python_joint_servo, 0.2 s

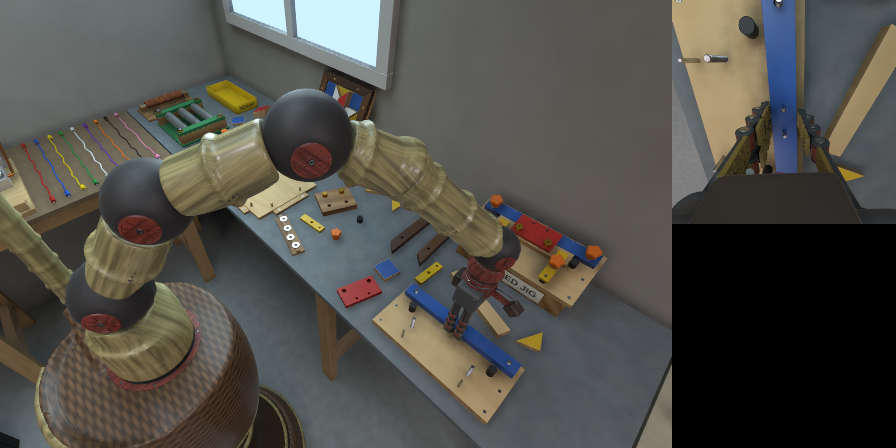R joints 40 34 25 75 0 45 -125, 549 -431 51, 1 0 -100, 100 -9 1, 34. Torso joints 245. Base. Camera 43 -505 820, 51 48 -71, 67 -74 -1
arm.servo_j([0.696, 0.599, 0.433, 1.305, 0.006, 0.793, -2.184])
arm.gripper.move(0.034)
torso.move(0.245)
base.move(0.000, 0.000, 0.000)

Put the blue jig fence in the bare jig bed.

arm.servo_j([0.695, 0.605, 0.437, 1.303, 0.006, 0.786, -2.183])
arm.gripper.move(0.049)
